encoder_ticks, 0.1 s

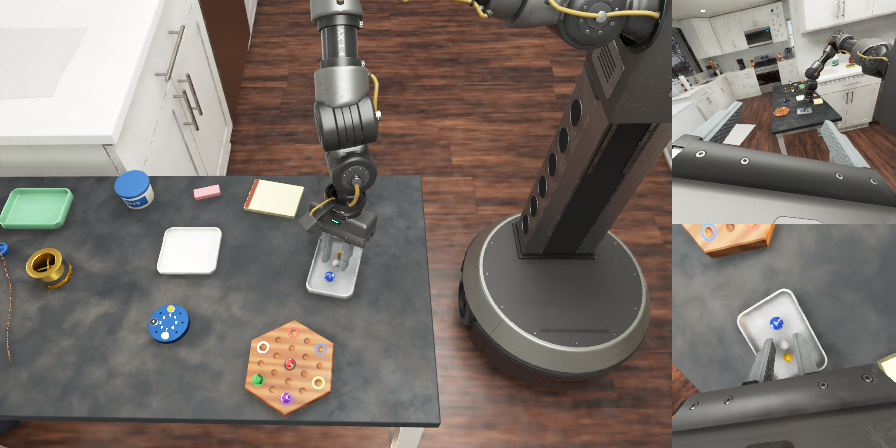R joints 24 106 -63 116 -36 -13 -51, 300 -642 28, 27 -15 -95, -47 -88 0, 26. L joints 65 34 -32 118 -52 21 -116, 459 35 413, -7 -99 -7, -91 10 -41, 110. Torso joints 711. Camera 799 -595 875, -56 -5 -83, -3 100 -4
2320,3258,1327,3365,1642,1895,1471,26,2788,2433,1687,3386,1457,2288,724,110,711

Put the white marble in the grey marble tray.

2327,3294,1340,3399,1628,1908,1489,40,2787,2434,1687,3387,1458,2288,724,110,711
